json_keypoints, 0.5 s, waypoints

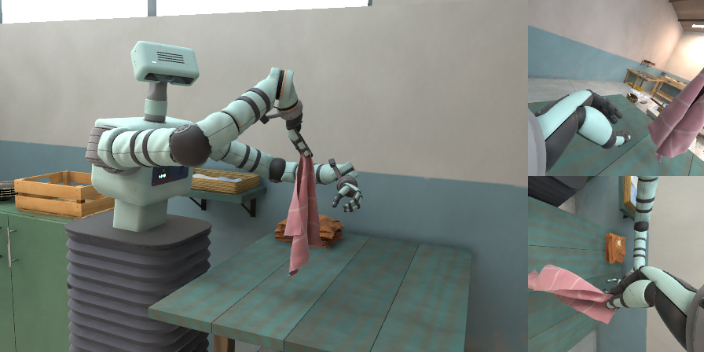R 520 5 1173, 54 4 -84, -41 89 -22, 0, tips 11 36 106, 18 45 106, 3 42 107. L 574 178 1007, -28 -86 -43, -95 31 0, 25, tips 13 -21 105, 18 -58 105, 3 -58 105. Base. Camera 944 -1212 1324, -40 90 -16, 91 41 3
{"right": {"points": [455.6, 0.5, 1274.7, 523.9, -3.8, 1175.7, 515.7, 13.9, 1171.3], "thumb": [11.4, 35.7, 105.5], "index": [18.0, 44.9, 106.2], "middle": [3.0, 41.6, 106.9]}, "left": {"points": [607.8, 281.3, 1058.5, 553.2, 184.9, 1007.2, 595.6, 171.2, 1007.2], "thumb": [12.6, -20.8, 104.6], "index": [17.7, -58.1, 105.4], "middle": [3.4, -57.8, 104.9]}, "base": [0.0, 0.0, 0.000]}

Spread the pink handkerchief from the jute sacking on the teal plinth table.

{"right": {"points": [454.1, 30.8, 1270.1, 522.8, -5.3, 1178.1, 516.2, 11.2, 1168.8], "thumb": [13.8, 49.7, 101.4], "index": [17.5, 38.0, 103.8], "middle": [3.7, 36.2, 103.9]}, "left": {"points": [607.8, 281.1, 1058.5, 553.0, 184.8, 1007.2, 595.9, 170.9, 1007.3], "thumb": [12.7, -20.2, 104.6], "index": [17.7, -58.2, 105.4], "middle": [3.4, -57.9, 104.9]}, "base": [0.0, 0.2, 0.000]}
